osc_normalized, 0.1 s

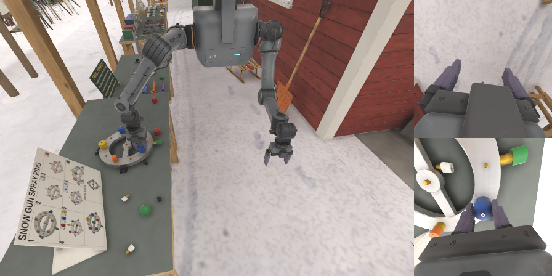R 383 -503 68, 0 0 -100, -2 100 0, 38. L 542 206 48, 0 0 -100, 0 -100 0, 94. Base. Camera 1157 -175 832, -73 4 -69, 8 100 -3

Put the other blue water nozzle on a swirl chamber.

[-0.001, -0.003, 0.000, 0.000, 0.000, 0.003, -0.05, 0.000, 0.000, 0.000, 0.000, 0.000, 0.000, -1.00, 0.000, 0.000, 0.000]
